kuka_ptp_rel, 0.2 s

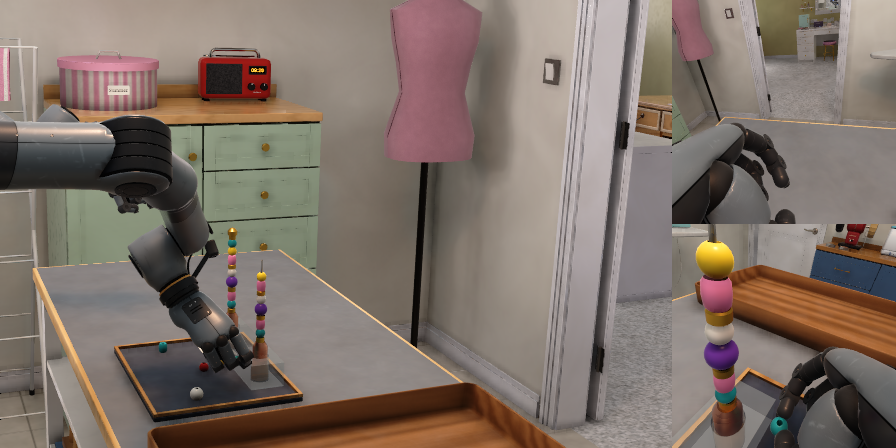R joints 88 36 -105 87 -120 83 -8, 577 -110 46, 43 9 -90, 11 -99 -5, 2, tips 17 31 107, 25 56 109, 6 44 67, -13 41 59. L joints 48 111 -72 138 33 -34 122, 530 293 213, 26 -42 -87, -86 -51 -1, 10, tips 17 -28 107, 26 -64 109, 6 -44 75, -13 -40 66. Torso joints 709. Base. Camera 78 -1494 640, 42 88 -23, 90 -43 4

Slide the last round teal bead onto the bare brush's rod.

R: PTP_REL {A1 4.44, A2 4.49, A3 1.39, A4 5.47, A5 1.97, A6 1.31, A7 -3.03}
R: GRIP(0.0)
R: SET_middle({middle_x 0.0, middle_y 1.0, middle_z -1.5})
R: SET_ring({ring_x 0.0, ring_y 1.0, ring_z -0.4})
L: GRIP(9.8)
